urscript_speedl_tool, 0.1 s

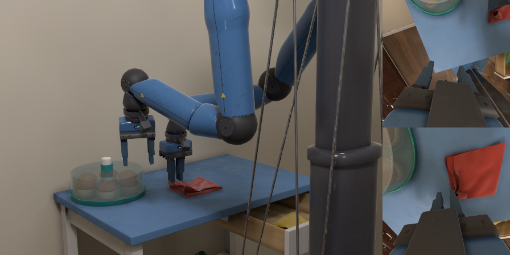R -65 519 1741, -4 100 7, 85 0 53, 20. L -158 399 1516, -2 98 17, 99 0 17, 60. Base. Camera 1401, -1 20 98, 100 3 0

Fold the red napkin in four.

speedl(in_tool([-0.008, 0.023, -0.005, 0.02, -0.04, -0.44]), a=5) # right
rq_move(133) # right
speedl(in_tool([0.000, 0.000, 0.000, 0.00, 0.00, 0.00]), a=5) # left
rq_move(91) # left
set_base([0.000, 0.000, 0.00])
